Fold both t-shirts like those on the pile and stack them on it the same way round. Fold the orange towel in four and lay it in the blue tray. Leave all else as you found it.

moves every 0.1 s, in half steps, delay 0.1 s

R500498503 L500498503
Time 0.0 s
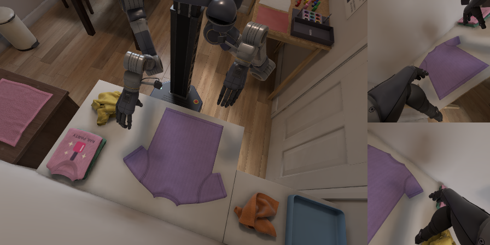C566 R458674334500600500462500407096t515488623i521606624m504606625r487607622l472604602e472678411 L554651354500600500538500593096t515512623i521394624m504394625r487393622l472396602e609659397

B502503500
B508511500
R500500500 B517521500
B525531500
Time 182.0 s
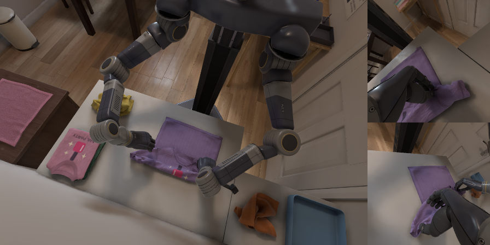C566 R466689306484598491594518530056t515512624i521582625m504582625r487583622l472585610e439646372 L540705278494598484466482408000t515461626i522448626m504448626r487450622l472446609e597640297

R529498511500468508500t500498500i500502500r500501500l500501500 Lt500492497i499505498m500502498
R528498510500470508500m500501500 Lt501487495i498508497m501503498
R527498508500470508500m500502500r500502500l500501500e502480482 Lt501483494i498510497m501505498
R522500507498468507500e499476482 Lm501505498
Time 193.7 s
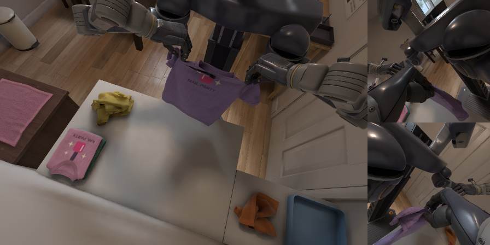C566 R505609365525597506594475521001t514541623i521556625m504557625r487553622l473554609e423611396 L567609342486597521552526419000t514462626i521450625m504449626r487453622l472451609e647611313

R511518527e500538494 L510516526
Re500514497 L504506510
hold
L501500501
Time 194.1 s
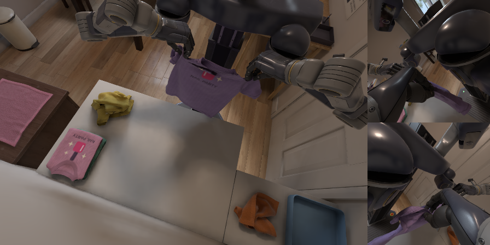C566 R506611368525597506594474521001t514541623i521556625m504557625r487553622l473554609e423615395 L568612345486597522552526419000t514462626i521450625m504449626r487453622l472451609e648613314

hold
R500500503 L501500501
R500526503 L501526501
R499558501 L501558501
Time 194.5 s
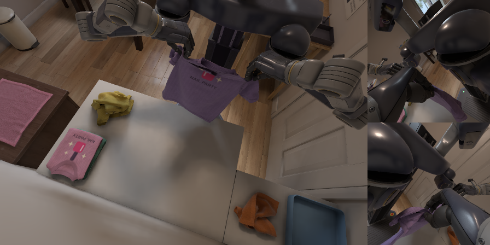C566 R506614368525597506594474521001t514541623i521556625m504557625r487553622l473554609e423617396 L568614345486597522552526419000t514462626i521450625m504449626r487453622l472451609e649615314

R498572491498496504500e503548506 L496572493496504498500e500548503
R491568478497490508500e505534493 L490568480492510497500e488532490
R483552461497488508500e505518473 L482552460490512495500e475516479
R477536442497488508500e507506461 L474536442490512495500e465502467
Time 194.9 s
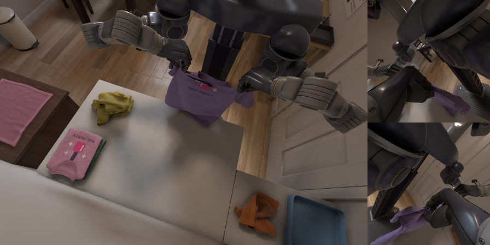C566 R504628363521598506594478527001t514541623i521556625m504557625r487553622l473554609e424625394 L566628340489598518548522415000t514462626i521450625m504449626r487453622l472451609e646623313

R473528432495490510500e509496454 L470526435492512494500e458494463
R473524432495490510500e509494454 L472524434492510497500e458494468
R473524435497490508500e511494455 L472526436492510497500e460496471
R473528438495488510500e513494455 L473528438490512495500e456496470
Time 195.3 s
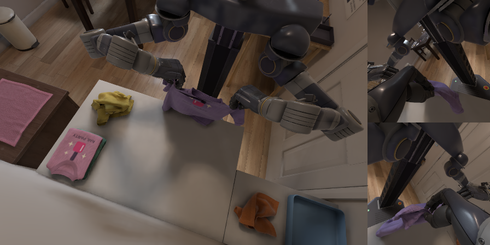C566 R498634348514599506592485535001t514541623i521556625m504557625r487553622l473554609e427625384 L560634325494599514541515410000t514461626i521450625m504449626r487453622l472451609e637622305

R476536441494486511500e513492458 L473534441487514498500e457492474
R477542442492484512500e509474468 L473542444485516498500e464478479
R478546447492482512500e507458475 L476548447485518498500e468474480
R478550449491482511500e508464473 L478550449485518498500e472468485
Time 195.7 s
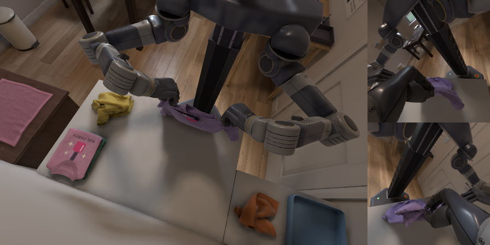C566 R492643335505600502588494547001t515540623i521556625m504557625r487552622l473554609e429620377 L554644311497600505530506405000t514461626i521450625m504449626r487453622l472451609e629619300

R480552448491484511500e513482469 L480550451486516499500e470474484
R481552450490484512500e516478467 L478552452486516499500e467482484
R481554452490482512500e516482467 L478554452485516498500e464482484
R479554454491482511500e518498467 L478556452485518498500e462492486
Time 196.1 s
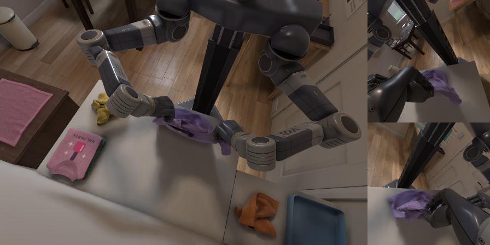C566 R488655323497600496581505558001t515540623i521556625m504556625r487552622l473554609e432615370 L550656299499600495517495402000t514461626i521450625m504449626r487453622l472451609e623614297

R481556452491484511500e521510464 L479556454487518498500e458506484
R481556452491484511500e515506478 L479556454487516498500e458512487
R481556452491482511500e524510464 L479554454485516498500e457510488
R481554452492482512500 L479554454485518498500
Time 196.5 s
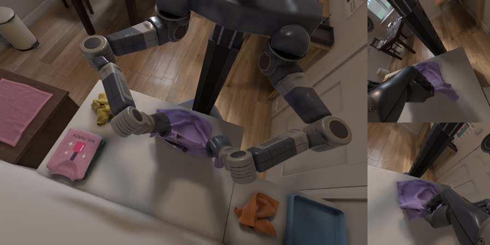C566 R483668311490599489572515567001t515540623i521556625m504556625r487552622l473554609e436617363 L545668288500599486504486401000t514461626i521450625m504449626r487453622l472451609e614615294

R481554452491484511500 L479554454486518499500
R481554452488484511500 L478554452484516501500
R481552452487484512500 L478552452483516502500
R479552454487484512500e525510474 L480552451483516502500e463510496
